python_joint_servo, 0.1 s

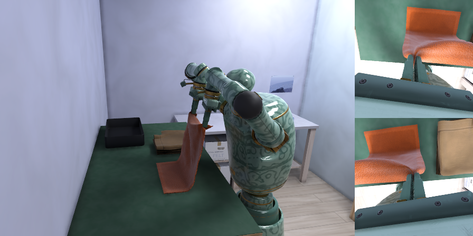R joints 149 33 -87 121 -93 114 -135, 363 -103 310, 18 -1 -98, 13 -99 3, 4. L joints 147 34 -85 122 -94 117 -137, 363 107 311, 18 0 -98, -13 -99 -3, 5. Torso joints 208. Base. Camera 685 1132 677, -18 -94 -30, -98 18 1
right.servo_j([2.594, 0.579, -1.521, 2.118, -1.617, 1.998, -2.364])
right.gripper.move(0.004)
left.servo_j([2.560, 0.595, -1.483, 2.122, -1.649, 2.039, -2.387])
left.gripper.move(0.005)
torso.move(0.208)
base.move(0.000, 0.000, 0.000)

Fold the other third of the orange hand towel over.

right.servo_j([2.591, 0.578, -1.523, 2.116, -1.613, 2.001, -2.373])
left.servo_j([2.559, 0.593, -1.482, 2.121, -1.645, 2.042, -2.395])
